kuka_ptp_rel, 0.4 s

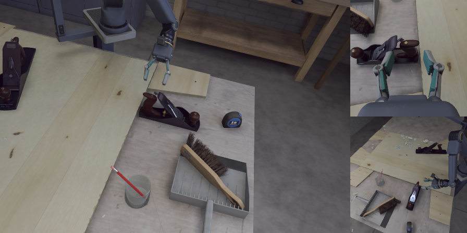R joints 20 40 50 134 74 -78 152, 512 -18 134, 58 -58 -57, -71 -71 0, 62. Camera 1191 -491 820, -51 46 -72, 54 83 14

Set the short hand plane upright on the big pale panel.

PTP_REL {A1 -1.31, A2 7.80, A3 -6.30, A4 -2.68, A5 -8.01, A6 -0.66, A7 3.42}
